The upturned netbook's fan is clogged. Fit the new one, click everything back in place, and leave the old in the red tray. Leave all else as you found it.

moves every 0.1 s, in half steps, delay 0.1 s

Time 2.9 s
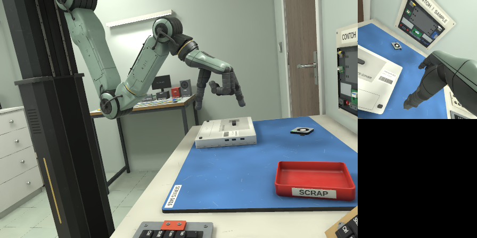C511 R526530441500600500594500467074t520491648i519616650m508553590r486548580e437524482

R532504590500496500500t500510500i500491499
R534506597500494500500t500510500i500490500
R534510597500494500500t500510500i500490496
R532518595500494500500t500509499i500490490
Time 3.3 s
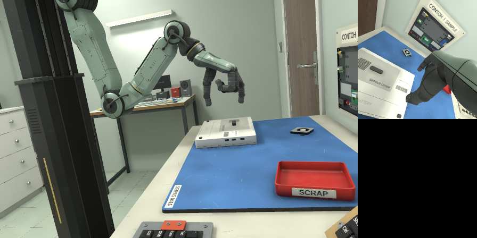C511 R533531459500600499595500470056t520503649i520604650m508553590r486548580e438524487

R533524593503494499500t500510493i501490485
R532536590503494499500t501511485i502491485
R530546583501494498500t501510483i502492491
R524560569501494498500t502508487i502491496
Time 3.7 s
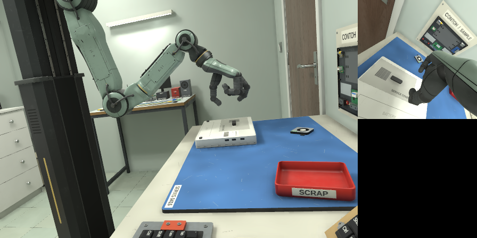C511 R540538479500600500597500474033t521518638i522589632m508553590r486548580e437525492

R517570550502494501500t501508494i501490499
R510562528t501509498i501495500
R503542509501498498500t500508499i500495500
R500522500t500506500i500497500
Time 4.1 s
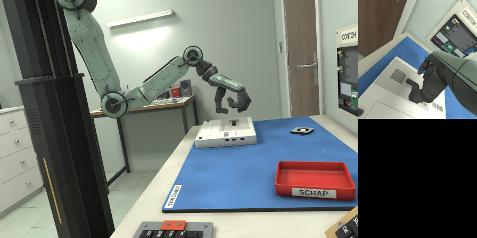C511 R544551489499600500597501477018t522529629i523580630m508553590r486548580e434525494

R500512500t500501500
Rt500501500i500499500
Rt500502500
Rt500501499i500498499
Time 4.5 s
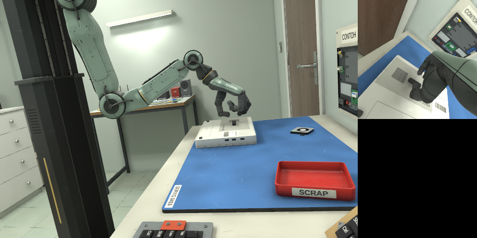C511 R544553489500600500597500478012t522533629i523577630m508553590r486548580e433526494

Rt501507497i502492497m500500497r500500497
Rt500502500i500500501m500500499r501500500
Rt500505499i500497499m500500499r500500499
Rt500498501i499504501m500500502r500500501
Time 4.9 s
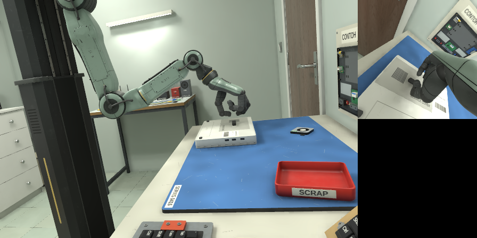C511 R544553489500600500597500478006t523538628i524574630m508553588r487548579e432526494

Rt500498501r500500501
hold
hold
R500516500
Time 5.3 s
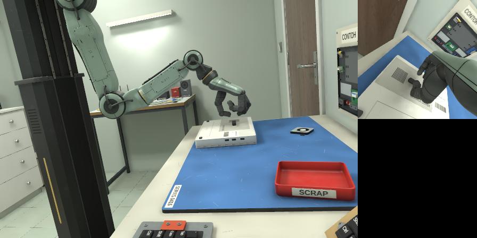C511 R544553489500600500597500478009t522536629i524577630m508553590r487548580e432526494

R502532501
R502534501
R502526501
R500516500
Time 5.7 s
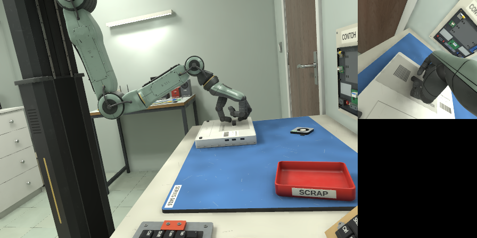C511 R544560489500600500597500478009t522536629i524577630m508553590r487548580e431526494

R500508500
hold
Ri500501501
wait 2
Rt500504500i500498501
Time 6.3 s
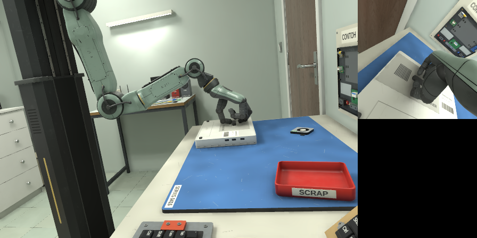C511 R544560489500600500597500478009t523536629i524576630m508553590r487548580e431526494

R500502500t500505500i500496501
Rt500499500
Rt500499500i501496501
Ri501495500
hold
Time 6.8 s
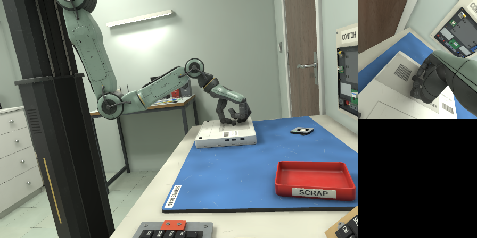C511 R544560489500600500597500478007t522536629i525571630m508553590r487548580e431526494

Ri500495500
Ri500496501
Ri500496501
Rt500503499i500498499m500500499
Rt500510496i501494496m500500497r500500497
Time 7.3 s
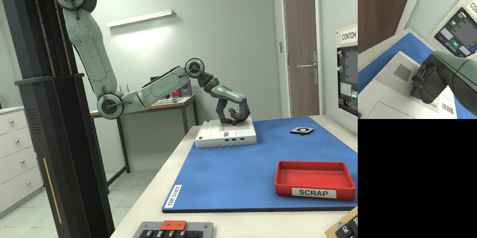C511 R544560489500600500597500478004t522536629i525566631m508553590r487548580e431526494

Rt501516493i502489493m500499496r500500496
Rt502516493i503487492m500500496
Rt502517493i503485492m500500496r500500496
Rm500500496
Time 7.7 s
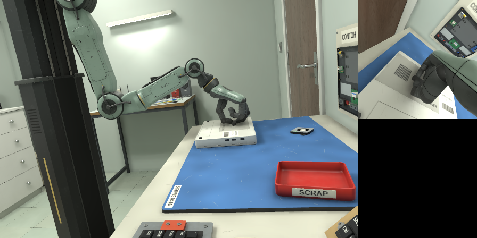C511 R544560489500600500597500478002t522538628i525566630m508552585r487548576e431526494

Rt502517492i503485491m500500496r500500497
Rm500500496r500501497
hold
Rm500500496r500501497
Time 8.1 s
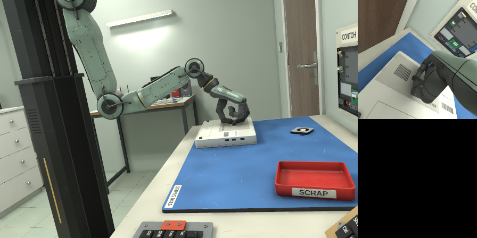C511 R544560489500600500597499478002t523538629i526566631m508552580r487549571e430526494

R500498500
R500488500m500501497r500501498
R500480500
R500474500m500501499r499501498
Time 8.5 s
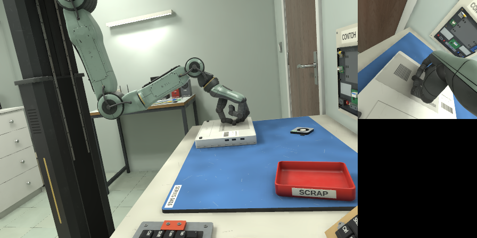C511 R544558489500600500597500478002t523539629i526566631m508553576r487550569e431526494

R498484499
R500494500
R502498501
hold
